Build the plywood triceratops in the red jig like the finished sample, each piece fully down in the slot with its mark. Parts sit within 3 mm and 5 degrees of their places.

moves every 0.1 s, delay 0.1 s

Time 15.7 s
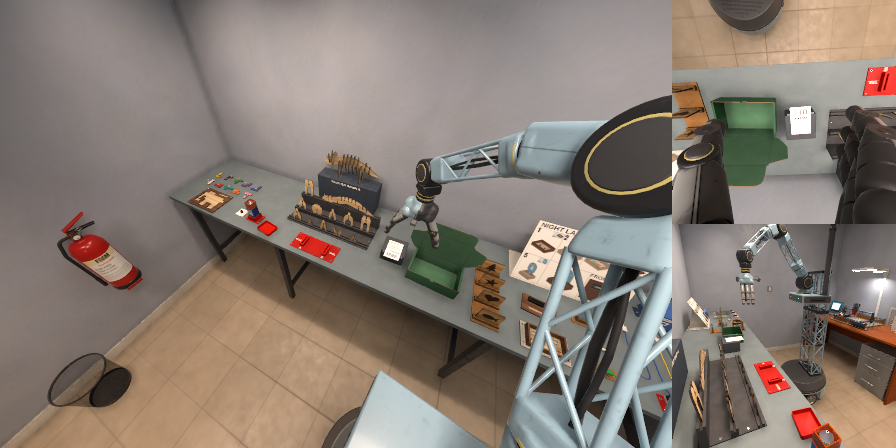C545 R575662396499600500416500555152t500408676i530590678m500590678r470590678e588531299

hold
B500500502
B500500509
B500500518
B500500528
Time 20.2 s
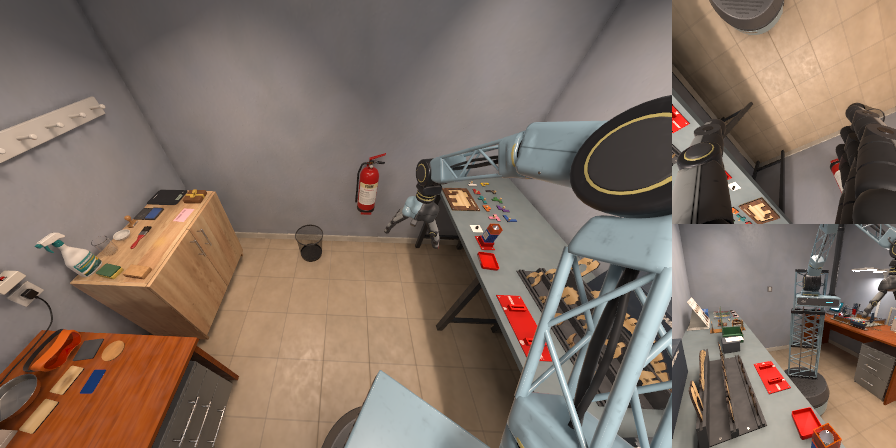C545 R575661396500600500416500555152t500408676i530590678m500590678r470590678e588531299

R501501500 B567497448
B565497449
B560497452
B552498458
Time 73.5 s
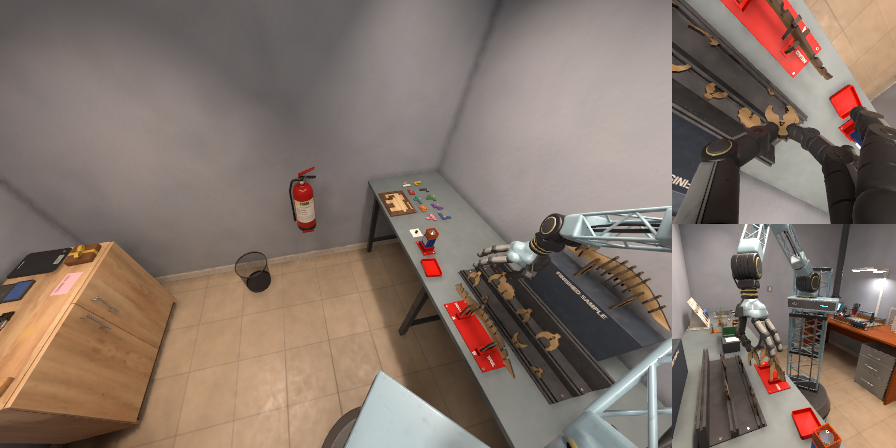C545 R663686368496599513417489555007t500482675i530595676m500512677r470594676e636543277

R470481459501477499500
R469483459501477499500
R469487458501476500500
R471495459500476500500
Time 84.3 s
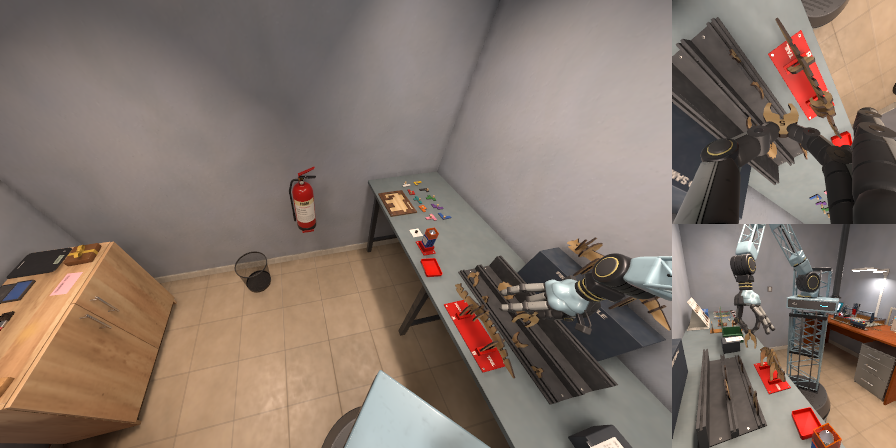C545 R665682329493599512407490534007t500482675i530603673m500513677r470594676e635530249

R458489509502474500500
R459495508502474499500
R470514506501476499500
R482532503501479500500
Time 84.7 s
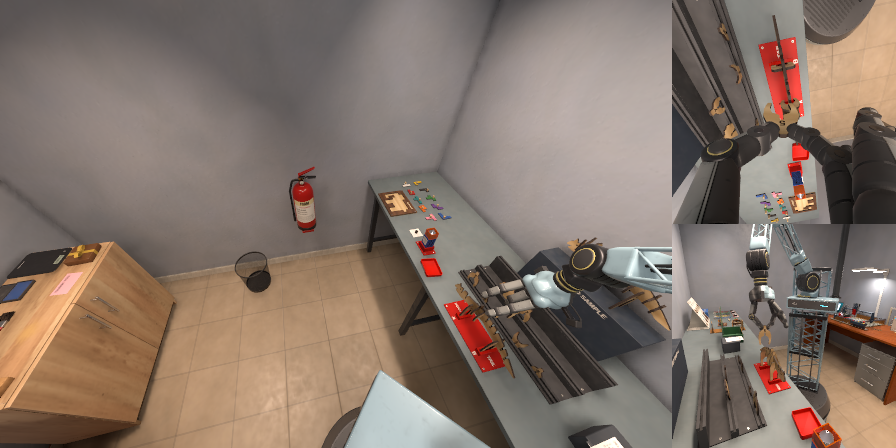C545 R648677333491599512400492497007t500482675i530603673m500513677r470594676e631527247

R494540502501488501500
R499536500
R499526499500500500500
R499517500
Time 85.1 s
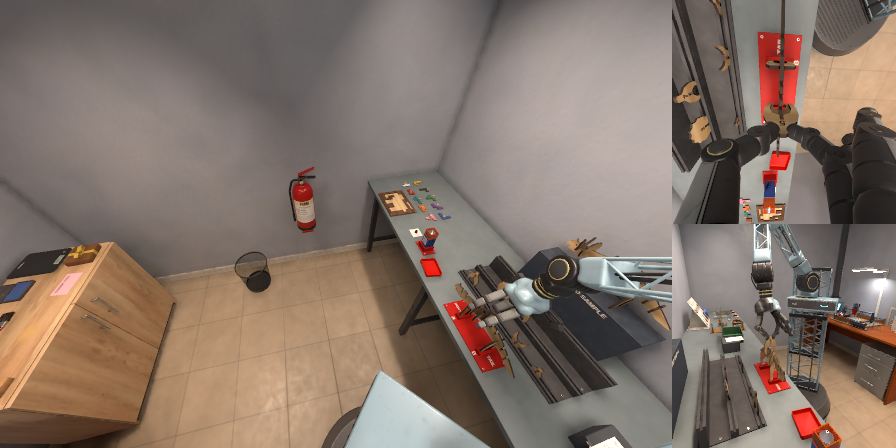C545 R643691333489599511403492478007t500482675i530603673m500513677r470594676e638534253

R501508500
hold
hold
hold
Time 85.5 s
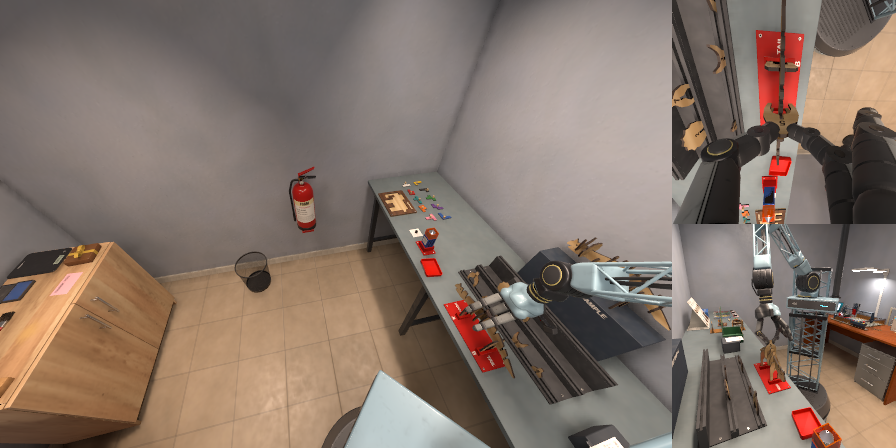C545 R643696334489599511403492478007t500482675i530603673m500513677r470594676e641536255

hold
hold
R500502499
R500505499
R500507500501499500500
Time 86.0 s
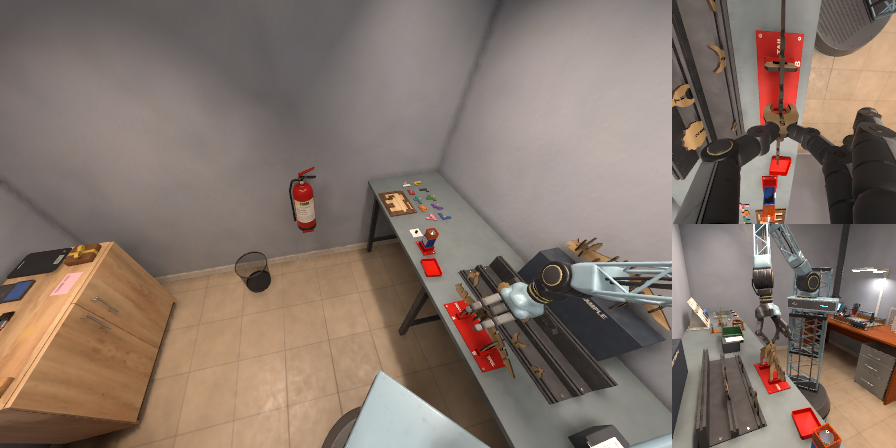C545 R643696333489599511403492478007t500482675i530603673m500513677r470594676e641537256

R500506500
R500505500
R500505500
R500506500
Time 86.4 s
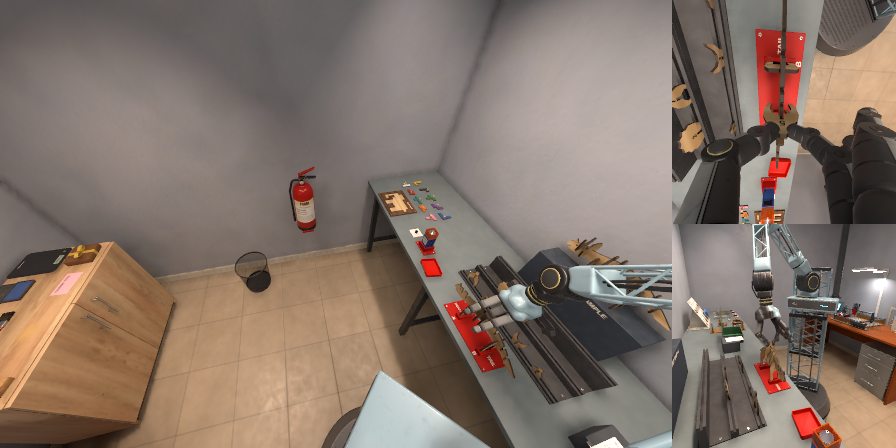C545 R643698333489599512403492477007t500482675i530603673m500513677r470594676e642538256

R500506500
R500506500
R500506500
R500506500
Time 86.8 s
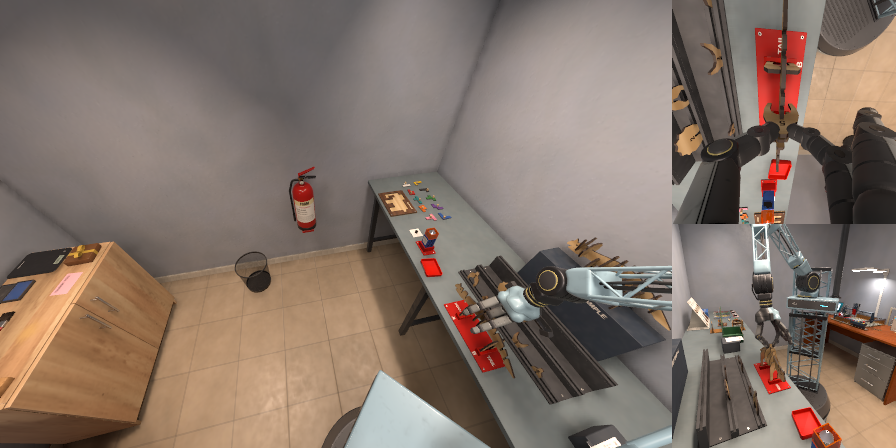C545 R643701333489599512403492477007t500482675i530603673m500513677r470594676e643540258

R500505500
R500505500
R500505500
R500504500
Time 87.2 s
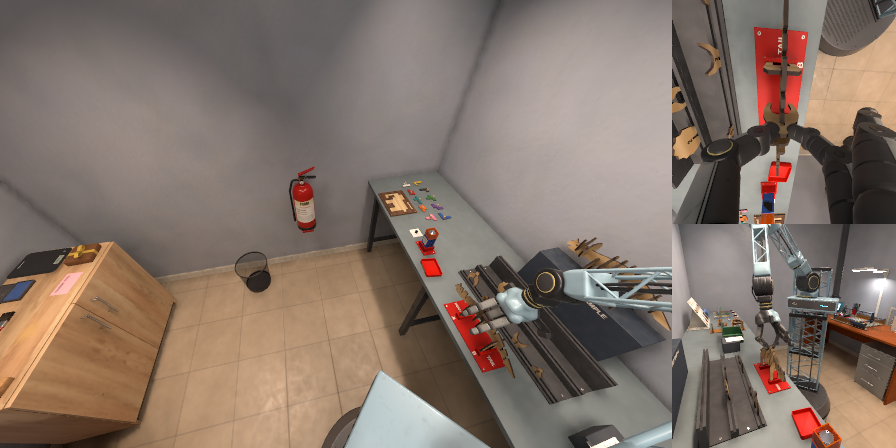C545 R643703333489599512403492477007t500482675i530603673m500513677r470594676e644541259

hold
hold
R500501499499500500500t500513495i500503498m500479491
Rt500499500i500501500m500499500
R500501500m500501500
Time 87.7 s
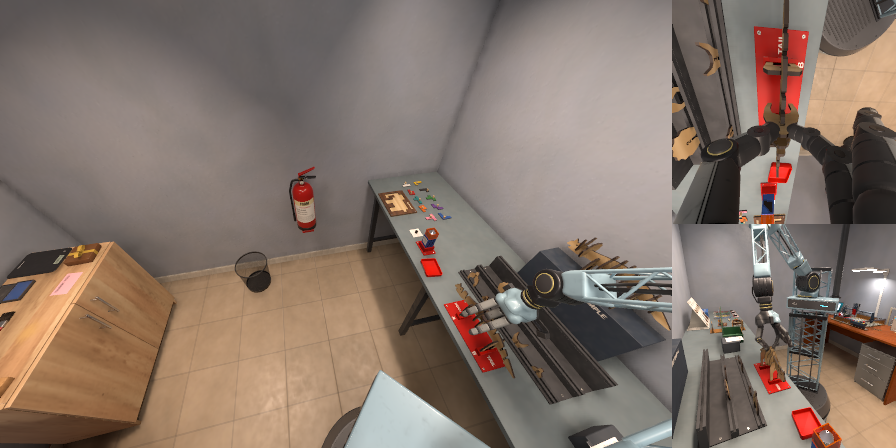C545 R643704333489599511403492477008t500482675i530602674m500513678r470594676e644541260

hold
Rt500499500
Rm500500499r500502499
Rt500495500i500505497m500506499r500507497
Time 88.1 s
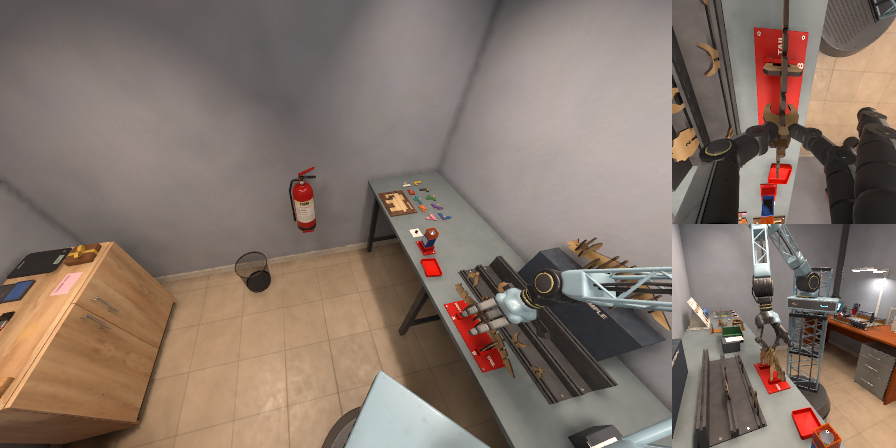C545 R643704333489599511403492477012t500480675i530603673m500515678r470594676e644541260

Rt500489500i500513491m500512499r500515492
Rt500486500i500511492m500514500r500521488
Rt500491501i500514489m500509501r500519488
Rt500497501r500515489
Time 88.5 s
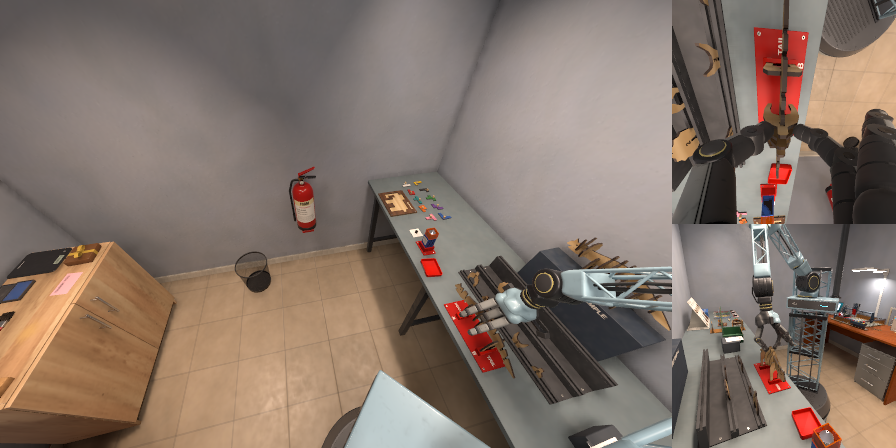C545 R643704333489599511403492477030t500472675i530612668m500525677r470608669e644541260

Rr500509493
R500498500i500508493r500506495
R500491500500501500500t500501500i500505496
R500482501500504500500i500505496
